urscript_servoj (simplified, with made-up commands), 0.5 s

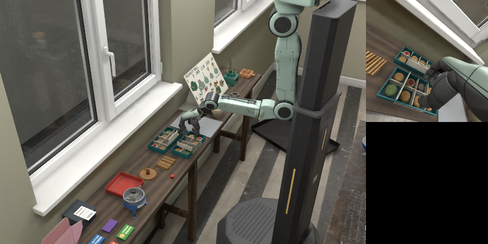R joints -21 -14 106 -15 -60 27, 463 117 82, -2 0 -100, 100 -3 -2, 50, tips 19 22 149, 31 91 150, 8 91 150, -13 49 79. Torso joints 717. Camera -584 1530 1321, 51 -66 -55, -79 -61 -1
servoj([-0.3677, -0.2367, 1.8535, -0.2670, -1.0440, 0.4629])
rq_move(144)
set_thumb([0.019, 0.022, 0.149])
set_index([0.031, 0.091, 0.150])
set_middle([0.008, 0.091, 0.150])
set_ring([-0.013, 0.049, 0.079])
set_torso([0.717])

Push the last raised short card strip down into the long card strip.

servoj([-0.5394, -0.1911, 1.7859, -0.3635, -1.0770, 0.6560])
set_thumb([0.020, 0.022, 0.149])
set_middle([0.008, 0.090, 0.150])
set_ring([-0.013, 0.048, 0.080])
